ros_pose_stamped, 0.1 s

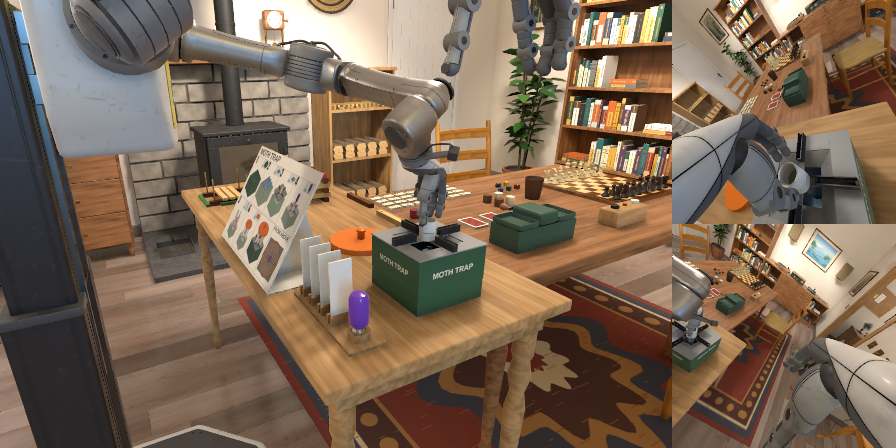R 405 -498 489, 0 0 -100, 100 0 0, 104, tips 9 -10 133, 25 112 135, 7 113 135, -11 113 131. L 612 -144 182, 0 2 -100, -83 -55 -2, 48, tips 13 -19 134, 26 -82 135, 6 -83 135, -11 -45 65. Base. Camera 53 -857 487, 40 85 -34, 90 -43 -2
right_pose: {position: {x: 0.4053, y: -0.4981, z: 0.4886}, orientation: {x: -0.707, y: -0.707, z: 0.000, w: 0.002}}
right_gripper: {position: 0.1037}
right_thumb: {thumb_x: 0.0088, thumb_y: -0.0099, thumb_z: 0.1331}
right_index: {index_x: 0.0249, index_y: 0.1122, index_z: 0.1349}
right_middle: {middle_x: 0.0065, middle_y: 0.1127, middle_z: 0.1353}
right_ring: {ring_x: -0.0114, ring_y: 0.1131, ring_z: 0.1313}
left_pose: {position: {x: 0.6123, y: -0.1441, z: 0.1817}, orientation: {x: -0.881, y: 0.473, z: 0.004, w: 0.011}}
left_gripper: {position: 0.0475}
left_thumb: {thumb_x: 0.0133, thumb_y: -0.0186, thumb_z: 0.1337}
left_index: {index_x: 0.0256, index_y: -0.0818, index_z: 0.1353}
left_middle: {middle_x: 0.0064, middle_y: -0.0828, middle_z: 0.1355}
left_ring: {ring_x: -0.0107, ring_y: -0.0448, ring_z: 0.0651}
base: {forward: 0.0000, left: 0.0000, turn_left: 0.000}

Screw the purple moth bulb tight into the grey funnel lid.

right_pose: {position: {x: 0.4052, y: -0.4984, z: 0.4884}, orientation: {x: -0.707, y: -0.707, z: 0.000, w: 0.002}}
left_pose: {position: {x: 0.6130, y: -0.1445, z: 0.2035}, orientation: {x: -0.881, y: 0.473, z: 0.004, w: 0.012}}
left_gripper: {position: 0.0472}
left_thumb: {thumb_x: 0.0132, thumb_y: -0.0185, thumb_z: 0.1338}
left_index: {index_x: 0.0256, index_y: -0.0828, index_z: 0.1353}
left_middle: {middle_x: 0.0069, middle_y: -0.0825, middle_z: 0.1351}
left_ring: {ring_x: -0.0107, ring_y: -0.0438, ring_z: 0.0706}
